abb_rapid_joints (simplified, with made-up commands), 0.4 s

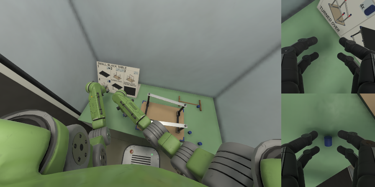R joints -49 14 37 42 35 -113 -132, 414 177 65, 3 -2 -100, -79 -62 -1, 38, tips 19 -27 147, 18 27 147, -18 27 146, -18 -27 146. L joints 24 -7 33 82 28 -94 138, 551 410 124, 45 21 -87, 65 -74 17, 41, tips 19 29 147, 18 -29 147, -18 -28 147, -18 29 147. Torso joints 796. Base. Camera 104 11 831, 56 7 -83, 12 -99 0
T_ROB_R: MoveAbsJ [-49.4,13.8,36.8,42.0,35.1,-113.1,-131.8], v10, fine, tool0;
T_ROB_R: g_MoveTo 38.2;
T_ROB_R: Set_thumb [18.6,-27.3,146.8];
T_ROB_R: Set_index [18.4,26.9,146.5];
T_ROB_R: Set_middle [-18.4,27.0,146.4];
T_ROB_R: Set_ring [-18.4,-27.1,146.4];
T_ROB_L: MoveAbsJ [24.3,-6.5,33.1,81.9,28.1,-93.9,137.8], v10, fine, tool0;
T_ROB_L: g_MoveTo 41.5;
T_ROB_L: Set_thumb [18.5,28.7,146.7];
T_ROB_L: Set_index [18.4,-28.8,146.7];
T_ROB_L: Set_middle [-18.4,-28.3,146.9];
T_ROB_L: Set_ring [-18.4,28.7,146.8];
Set_torso [795.8];
Set_base [0.0,0.0,0.0];

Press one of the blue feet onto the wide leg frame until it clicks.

T_ROB_R: MoveAbsJ [-49.4,15.5,33.8,40.9,33.4,-109.7,-134.0], v40, fine, tool0;
T_ROB_R: g_MoveTo 22.3;
T_ROB_R: Set_thumb [18.6,-22.3,145.8];
T_ROB_R: Set_index [18.4,20.4,145.0];
T_ROB_R: Set_middle [-18.4,20.5,144.9];
T_ROB_R: Set_ring [-18.4,-20.6,144.9];
T_ROB_L: g_MoveTo 42.1;
T_ROB_L: Set_thumb [18.5,28.9,147.0];
T_ROB_L: Set_index [18.4,-29.4,147.0];
T_ROB_L: Set_middle [-18.4,-28.7,146.9];
T_ROB_L: Set_ring [-18.4,29.2,146.9];
Set_base [0.0,0.2,0.0];
